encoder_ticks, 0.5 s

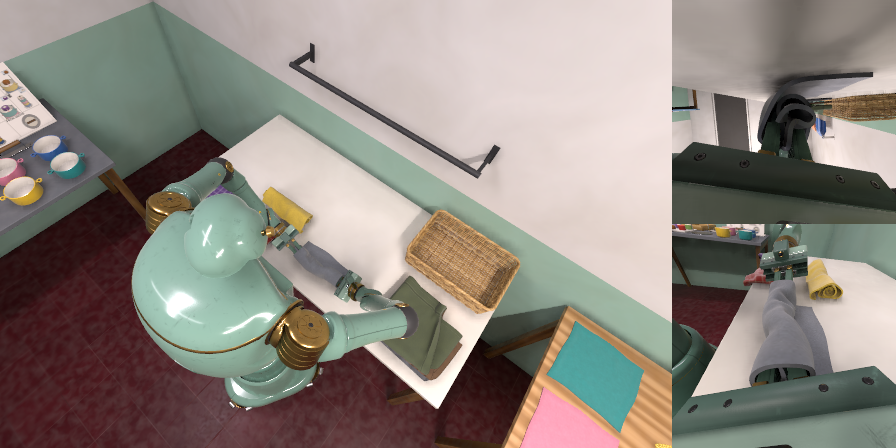R joints 65 32 -133 76 21 48 167, 355 -78 52, 0 93 -36, 95 11 30, 10. L joints 67 30 -136 78 28 47 164, 348 69 50, 1 -93 -37, 96 -10 27, 11. Torso joints 428. Base. Camera -58 -362 1288, 42 29 -86, 64 -76 6
2789,2415,539,2914,2290,2590,3944,10,2806,2393,497,2934,2371,2577,3909,11,428,0,0,2048

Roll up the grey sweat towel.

2775,2414,535,2923,2304,2563,3948,6,2789,2396,499,2948,2390,2545,3905,7,428,0,0,2048
